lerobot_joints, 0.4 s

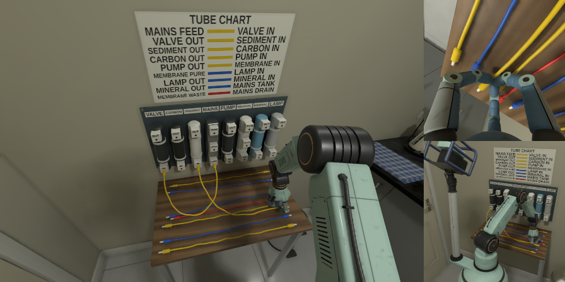R joints 16 42 98 -14 39 -12, 447 -189 825, -14 -15 -98, 98 12 -16, 1, tips 0 -13 133, 2 3 133, -9 5 132. Torso joints 281. Base. Head -8 36. Camera 59 197 1547, 80 -11 -59, -14 -99 0
{"j1.pos": 16.4, "j2.pos": 42.3, "j3.pos": 97.6, "j4.pos": -14.0, "j5.pos": 39.0, "j6.pos": -12.5, "grip.pos": 1, "thumb_x.pos": 0.0, "thumb_y.pos": -12.6, "thumb_z.pos": 133.2, "index_x.pos": 1.5, "index_y.pos": 2.8, "index_z.pos": 133.0, "middle_x.pos": -8.6, "middle_y.pos": 4.8, "middle_z.pos": 132.1, "t1.pos": 280.8, "forward.pos": 0.0, "left.pos": 0.0, "turn_left.pos": 0.0, "pan.pos": -8.1, "tilt.pos": 36.0}

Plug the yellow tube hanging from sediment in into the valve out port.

{"j1.pos": 8.2, "j2.pos": 33.4, "j3.pos": 101.6, "j4.pos": -10.9, "j5.pos": 42.3, "j6.pos": -13.6, "grip.pos": 6, "thumb_x.pos": 0.0, "thumb_y.pos": 3.9, "thumb_z.pos": 120.9, "index_x.pos": -19.5, "index_y.pos": -11.0, "index_z.pos": 111.0, "middle_x.pos": 8.6, "middle_y.pos": -4.7, "middle_z.pos": 115.8, "t1.pos": 280.8, "forward.pos": 0.0, "left.pos": 0.0, "turn_left.pos": 0.0, "pan.pos": -8.0, "tilt.pos": 36.0}
